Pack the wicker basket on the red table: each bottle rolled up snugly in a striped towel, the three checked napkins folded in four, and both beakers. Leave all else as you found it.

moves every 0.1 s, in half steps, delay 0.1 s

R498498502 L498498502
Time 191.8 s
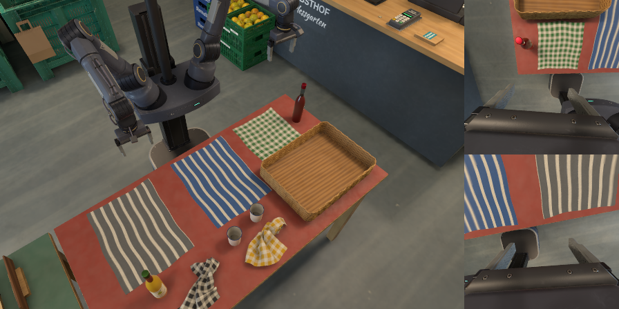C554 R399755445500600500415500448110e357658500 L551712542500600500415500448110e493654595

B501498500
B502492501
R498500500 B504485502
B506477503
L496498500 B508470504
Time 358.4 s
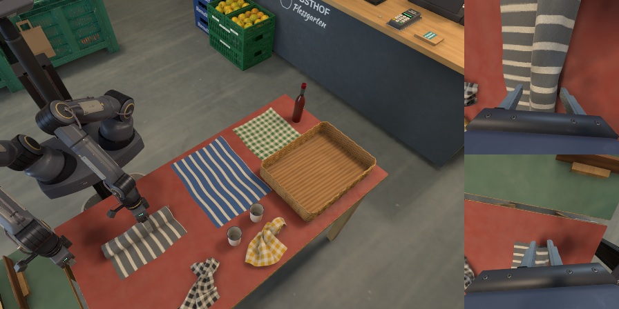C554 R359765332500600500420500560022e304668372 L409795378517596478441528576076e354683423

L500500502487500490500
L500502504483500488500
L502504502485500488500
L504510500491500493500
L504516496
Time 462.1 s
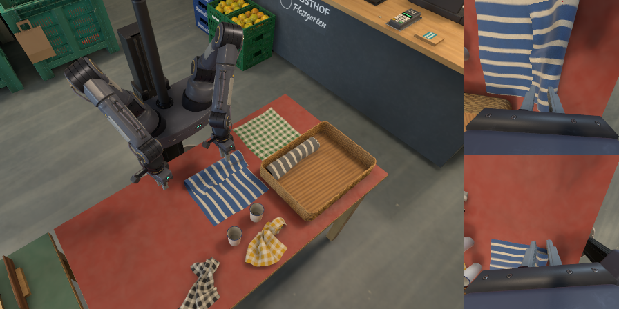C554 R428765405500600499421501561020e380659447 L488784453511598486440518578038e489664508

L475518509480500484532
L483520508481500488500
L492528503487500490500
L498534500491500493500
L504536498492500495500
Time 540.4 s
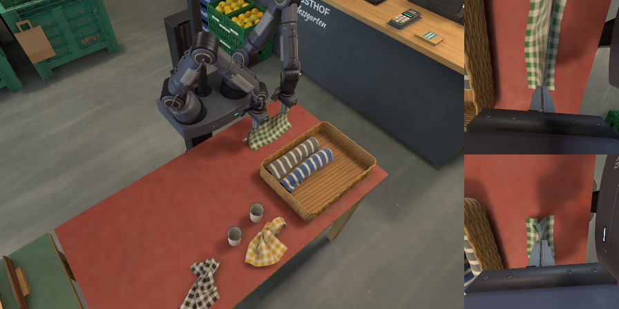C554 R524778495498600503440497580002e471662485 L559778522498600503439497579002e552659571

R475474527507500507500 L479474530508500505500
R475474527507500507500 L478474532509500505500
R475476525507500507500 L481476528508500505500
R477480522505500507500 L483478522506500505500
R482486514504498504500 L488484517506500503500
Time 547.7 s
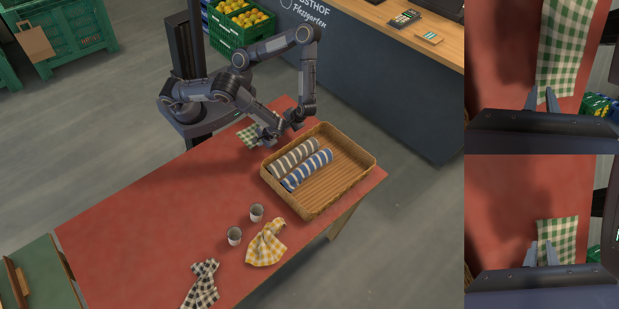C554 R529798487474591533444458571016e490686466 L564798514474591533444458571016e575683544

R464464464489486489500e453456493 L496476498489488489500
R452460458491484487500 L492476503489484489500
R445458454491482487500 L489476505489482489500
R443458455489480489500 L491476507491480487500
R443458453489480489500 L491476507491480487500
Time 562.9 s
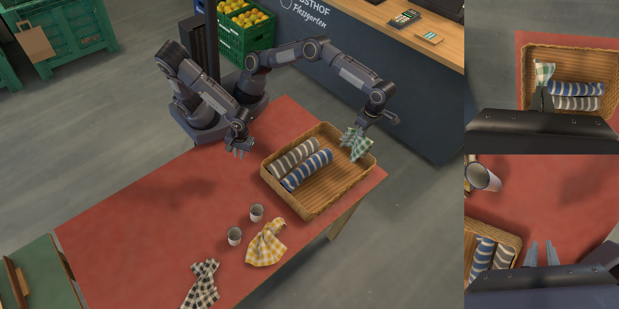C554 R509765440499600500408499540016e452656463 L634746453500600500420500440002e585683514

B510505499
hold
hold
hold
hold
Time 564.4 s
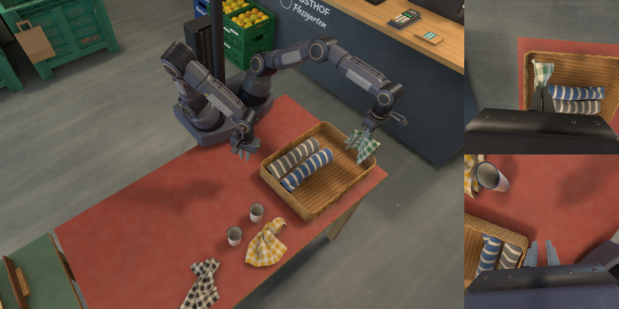C554 R510765439499600500408500540016e454656462 L636745452500600500420500440002e587683513

hold
hold
hold
hold
hold
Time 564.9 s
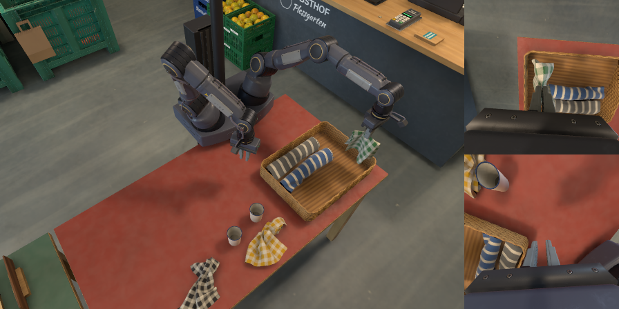C554 R510765439499600500408500540016e454656462 L636745452500600500420500440002e587683513

hold
hold
hold
hold
hold
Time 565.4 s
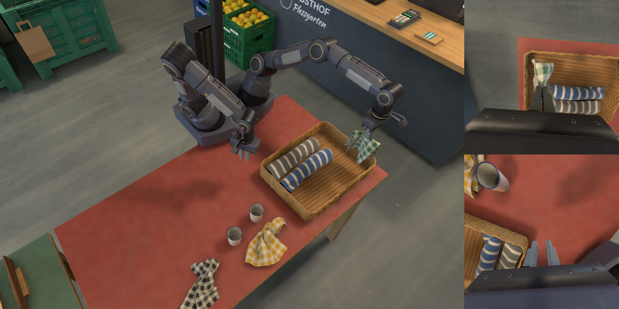C554 R510765439499600500408500540016e454656462 L636745452500600500420500440002e587683513

hold
hold
hold
hold
hold
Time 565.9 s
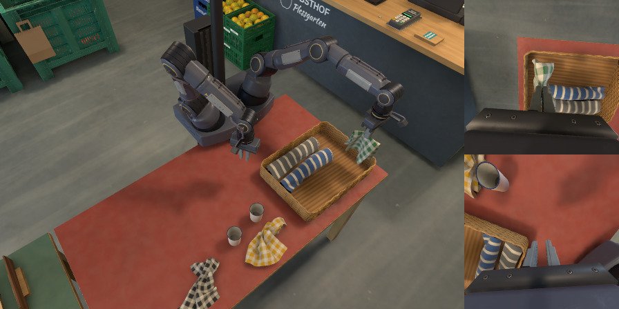C554 R510765439499600500408500540016e454656462 L636745452500600500420500440002e587683513

hold
hold
hold
L500502504
L501508506
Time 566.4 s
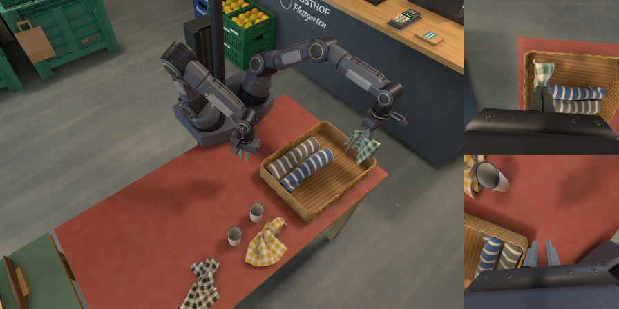C554 R510765439499600500408500540016e454656462 L636746452500600500420500440002e587683513

L505514509502500498500
L509518511502500496500
L509524513502498496500
L510526515502498496500
L510530517502500496500
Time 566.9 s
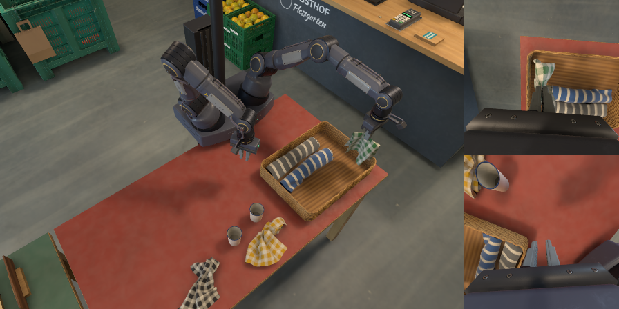C554 R510765439499600500408500540016e454656462 L639752455503600503420504440002e588683514

L512530515502500496500
L511530513503500494500
L509532513503500492500
L507532511505500492500
L503532506507500493500
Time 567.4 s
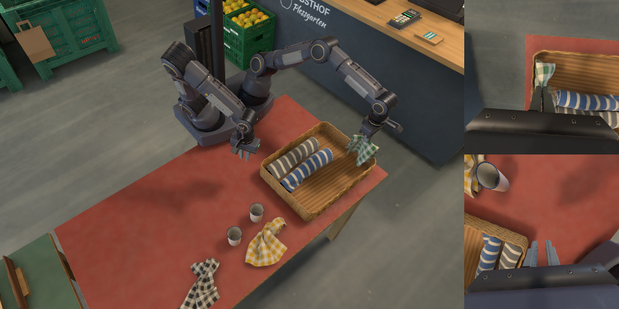C554 R510765439499600500408500540016e454656462 L642761458508600506421510440002e588684514

L502534502507500491500
L498532502505500491500
L494530499507500491500
L491528495507500489500
L487528492507500489500
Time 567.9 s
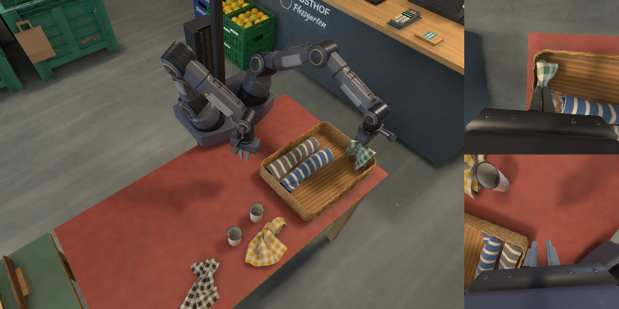C554 R510765439499600500408500540016e454656462 L641770458517598513422521441002e586686509

L485526492507500489500
L483526490507500491500
L481526488507500491500
L481526488507500491500
L481524488505500491500
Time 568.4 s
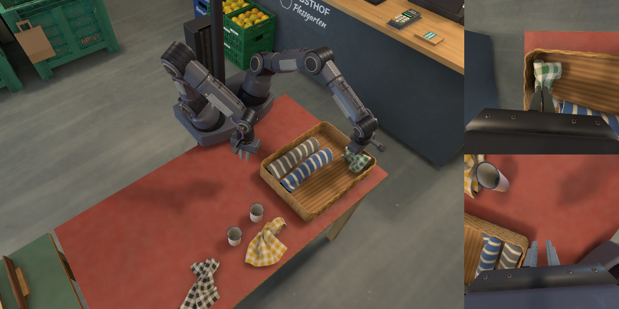C554 R510765439499600500408500540016e454656462 L637778454526595519424532443002e581689502

L481524490505500491500
L479524488505500492500
L479524488505500494500
L479524488505500494500
L479522486505500494500
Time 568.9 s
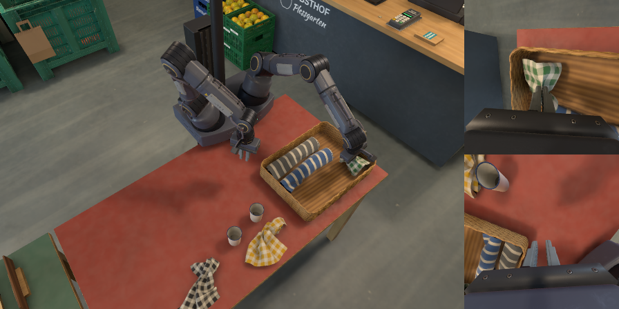C554 R510765439499600500408500540016e454656462 L632785451532592524427540445002e577694495

L477522485505500494500
L479522488503500494500
L479522486503500494500
L477522485503500494500
L477520485503500494500
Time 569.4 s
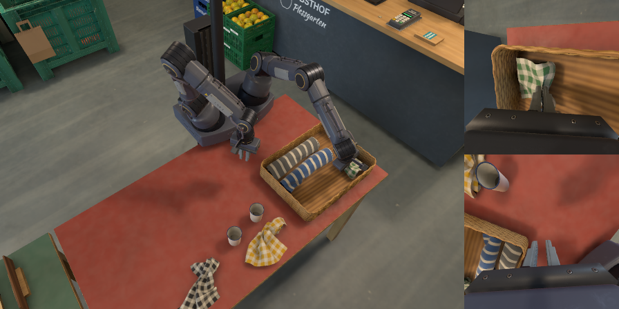C554 R510765439499600500408500540016e454656462 L626792446537589527429546446002e572699489

L477518485504500496500
L474520483504500496500
L476518483502500496500
L476516485
L477512485500500498500
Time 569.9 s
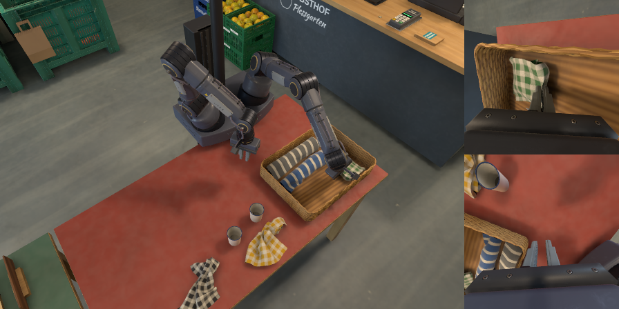C554 R510765439499600500408500540016e454656462 L620797441539587530431550447002e567705484

L479510488
L485508492
L491504495
hold
hold
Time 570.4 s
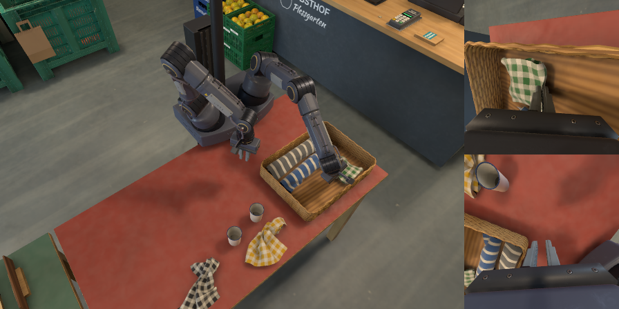C554 R510765439500600500408500540016e454656462 L616799439540587530431550448002e565708483

hold
hold
hold
L502498502
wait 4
L500498504500500500514
hold
hold
hold
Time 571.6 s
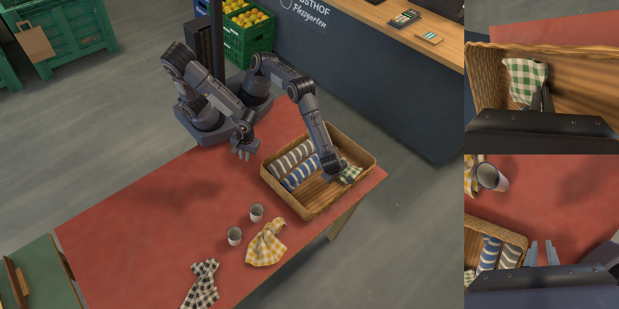C554 R510765439500600500408500540016e454656462 L617799439540587530431550448002e566708483

hold
hold
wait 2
L496498500
L494496497
L491494495
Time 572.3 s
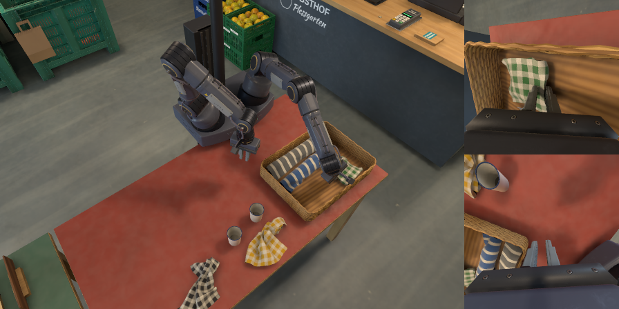C554 R510765439499600500408500540016e454656462 L616799439540587530431550448016e565708483

L487492492
L483488490
L481484488500500502500
L479478488498500504500
L479470488495500506500
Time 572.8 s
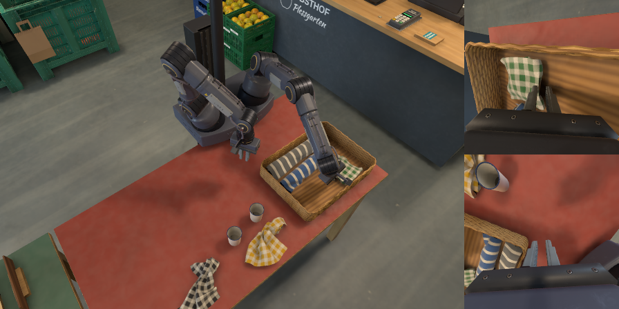C554 R510765439500600500408500540016e454656462 L612796435539587530431549448016e563707482

L479462486495500508500
L478458483493500509500
L476456483491500509500
L474452485491500511500
L470448485490500515500
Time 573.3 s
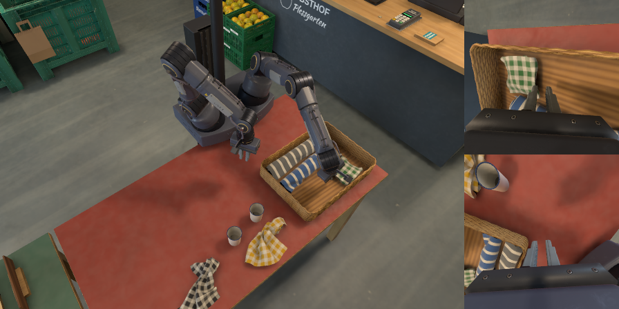C554 R510765439499600500408500540016e454656462 L607787431533591525428541445016e563701484

L466442482488500517500
L460438477486498517500
L456436477486500519500
L454438479486500519500
L452438479486500519500
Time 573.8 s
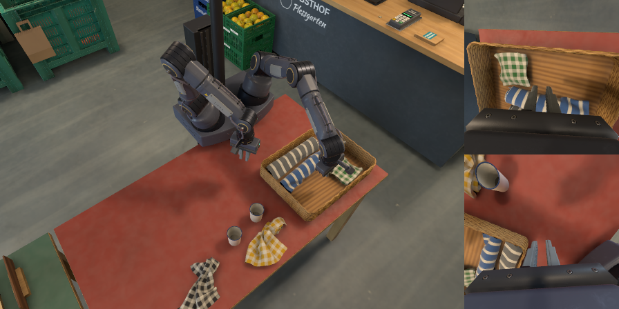C554 R510765439500600500408500540016e454656462 L595769424517598512422521441016e564691490

L446444478488500519500
L442452479488500517500
L445464484490500513500
L449474488493500509500
L463484492495500506500
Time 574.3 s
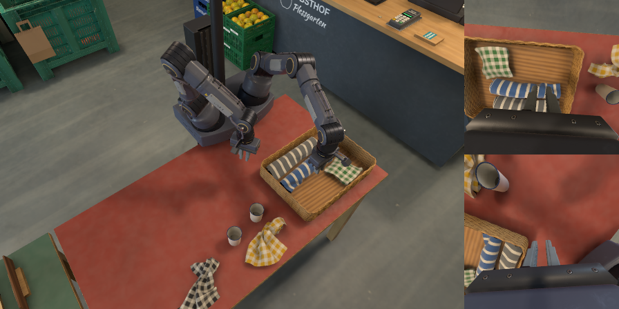C554 R510765439499600500408500540016e454656462 L582757419503600502420504440016e562686493

L474488495498500504500
L488494499
L496498502500500502500
hold
hold
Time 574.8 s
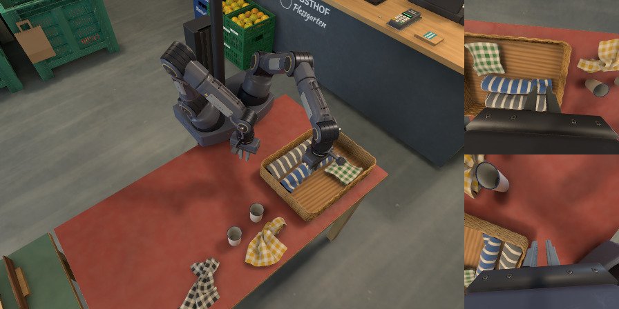C554 R510765439500600500408500540016e454656462 L576755417500600501420500439016e561685493

hold
B501494500
B503484500
B506472500
B508462499
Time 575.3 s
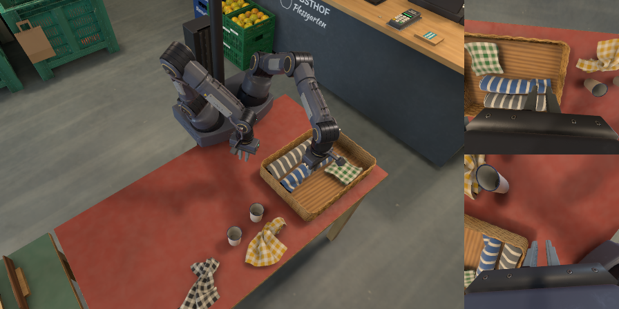C554 R508764436499600499408500540016e450656457 L574755414500600500420500439016e557685488

B509453499
B511446500
B512441500
B512437499
B512437499
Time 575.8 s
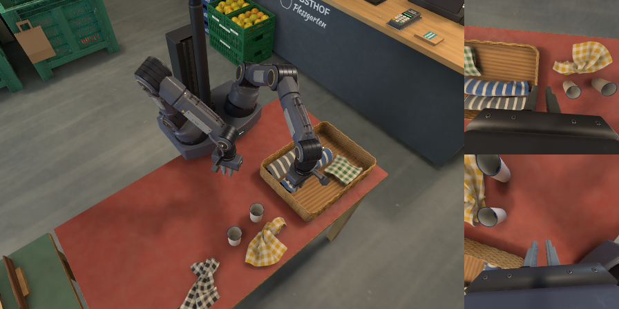C554 R488765414499600500408500540016e429656434 L554755392500600500420500440016e536685465

B512437500
B512440500
B511448499
B510453499
B507462500
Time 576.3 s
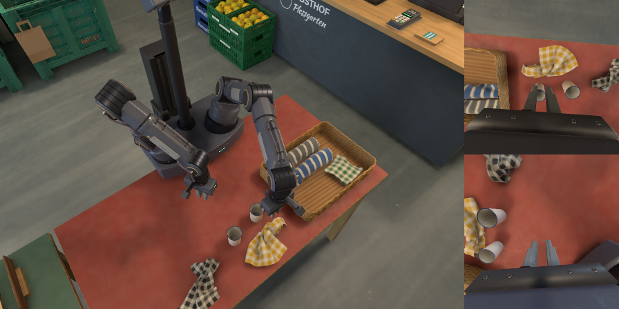C554 R466765389500600500408500540016e408656411 L532755367500600501420500440016e515685441

B505472500
L501498506498500500500 B503483500
hold
L504498504
hold
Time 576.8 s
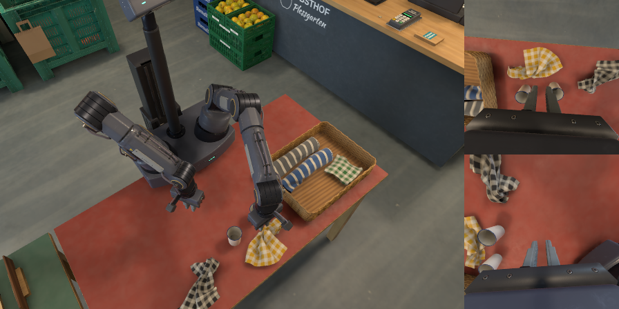C554 R459765382500600500408500540016e403656405 L525755359500600500420500440016e510684436

hold
hold
hold
hold
R502498498500496500520 L502500504500502500520
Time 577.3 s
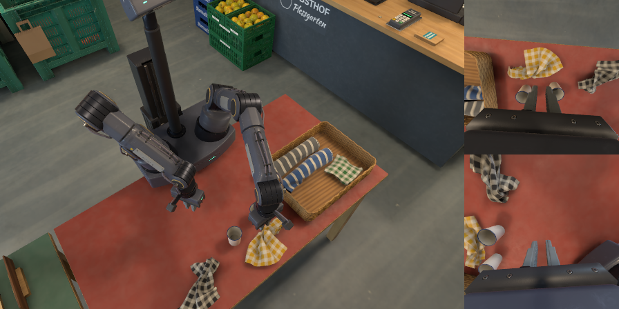C554 R459765382500600500408500540016e403656405 L525755359500600500420500440016e510685436

R507500495500490500500 L506500505500506500500
R513502489500484500500 L511502507500512500500
R518502484500478500500 L515502510500518500500
R521500478500472500500 L517504510500522500500
R523502474500466500500 L519504510500524500500
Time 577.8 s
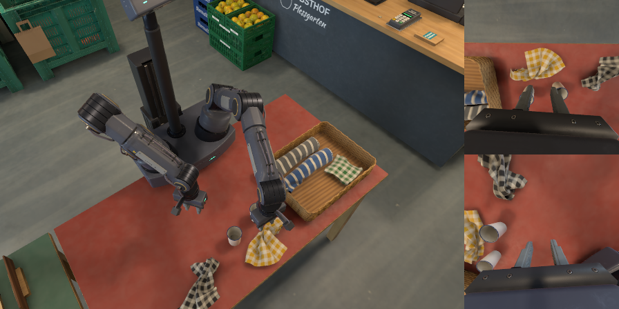C554 R462765378500600500404500526036e406658401 L527756360500600500414500449036e512685437

R525502473500464500500 L521506512500524500500
R527502473500464500500 L523506513500526500500
R527502473498466500500 L521504512500526500500
R525502473498466498500 L521504512500524500500
R525502473500464498500 L521506512498526500500
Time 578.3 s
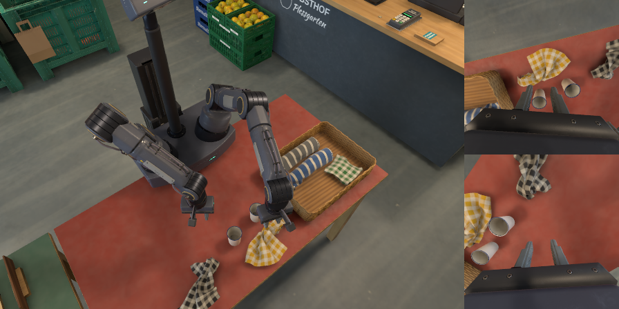C554 R469766370499600500400499493036e411662395 L533757363500600500404500471036e516685438

R525502473500464500500 L521506510498526500500
R525502473500466500500 L523504511500524500500
R525504473500466500500 L521504512500526500500
R527502473498466500500 L521506512500526500500
R525502473498466500500 L521506512500524500500
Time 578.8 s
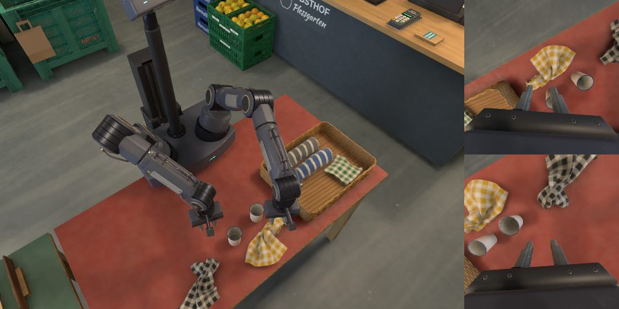C554 R477767362500600500408500460036e416667389 L539759366500600500400500496036e520685441

R525502475500466500500 L521504510500524500500
R525502475500464500500 L521504510500526500500
R525502473500466498500 L521506512500526500500
R527504473500466498500 L521506512500524500500
R533508476500466500500 L521508510500526500500
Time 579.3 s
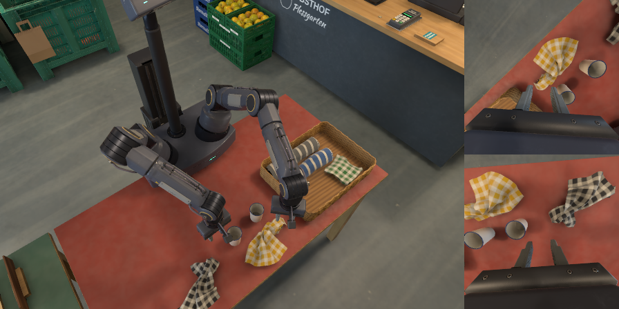C554 R484768354500600500427500432036e421673382 L546761368500600500402500520036e525686442

R538510480498466500500 L519512506500528500500
R546516483498466500500 L521516506500528500500
R554522484500468500500 L520516504500528500500
R560526487500468500500 L520520502500530500500
R560528489498470500500 L520522502500530500500
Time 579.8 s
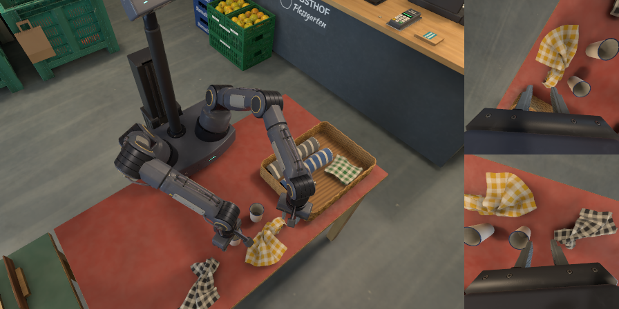C554 R497773348500600500452500412036e432684377 L551766369500600500411500545036e529690442

R557530490498472500500 L518520502500528498500
R553530492500474498500 L518520502498524498500
R541532497500480498500 L512518499498518500500
R528536499498488500500 L508518499500512500500
R518540500498494500500e519538490 L504516500500506500500
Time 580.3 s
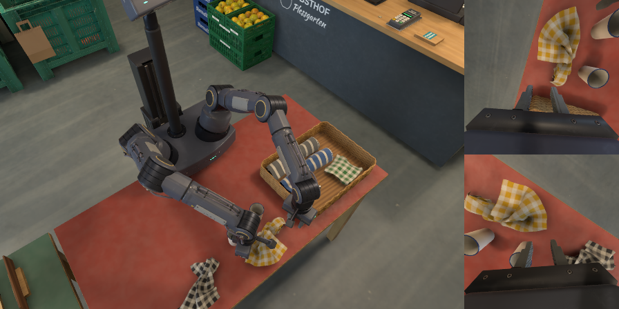C554 R511782346500600500474500403036e444696375 L556772369500600500423500564036e531694441

R510542501e513534489 L502514500
R504536502 L500512498
R504530504 L500510500
R504522502 L500506500
R502514502 L500504500
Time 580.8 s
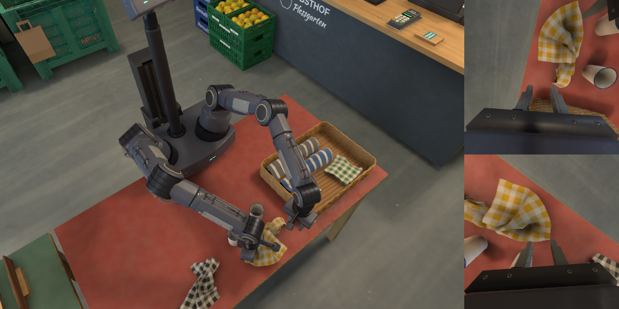C554 R514791346500600500475500403036e447701373 L557775368500600500424500566036e532696440

hold
hold
R498498502
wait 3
L496498502
hold
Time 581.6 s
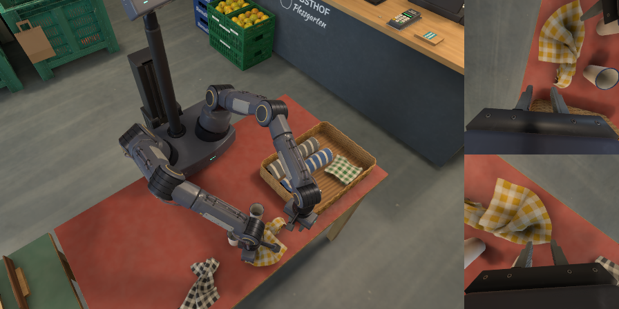C554 R514793346500600500475500403036e447702373 L557776368500600500424500565036e532697440

hold
hold
R496496500500496500500 L496502500
R491494495500490500500 L491506495
R483490490500484500500 L483512490
R479488488500480500500 L479518486
